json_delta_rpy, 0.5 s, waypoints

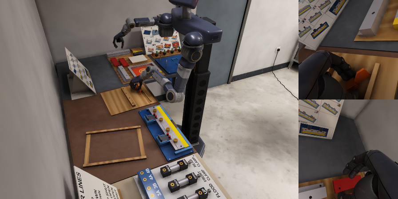R 402 -490 245, 0 0 -100, 83 -56 0, 35, tips 15 22 124, 24 72 125, 6 72 125, -10 40 66, -22 39 59. L 354 -140 26, 9 -6 -99, -80 59 -10, 28, tips 15 -25 124, 24 -68 125, 6 -68 125, -10 -41 66, -21 -39 60. Base. Camera 695 1299 1014, -24 -76 -60, -95 31 -1

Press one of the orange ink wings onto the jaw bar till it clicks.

{"right": {"position": {"x": 0.0, "y": -0.2, "z": -0.1}, "thumb": {"thumb_x": -0.3, "thumb_y": -0.4, "thumb_z": 0.1}, "index": {"index_x": 0.8, "index_y": 0.3, "index_z": 0.0}, "middle": {"middle_x": 0.0, "middle_y": -0.1, "middle_z": 0.0}, "ring": {"ring_x": -0.1, "ring_y": 0.1, "ring_z": -0.7}, "little": {"little_x": 0.2, "little_y": 0.0, "little_z": 0.0}}, "left": {"position": {"x": 0.2, "y": 0.1, "z": 0.1}, "grip": 0.14, "thumb": {"thumb_x": 0.1, "thumb_y": -6.6, "thumb_z": 0.0}, "index": {"index_x": 0.0, "index_y": 8.9, "index_z": 0.0}, "middle": {"middle_x": 0.0, "middle_y": 7.8, "middle_z": 0.0}, "ring": {"ring_x": -0.1, "ring_y": -0.3, "ring_z": 0.0}, "little": {"little_x": 0.3, "little_y": 0.1, "little_z": 0.1}}, "base": {"forward": 0.0, "left": -0.1, "turn_left": 0.0}}
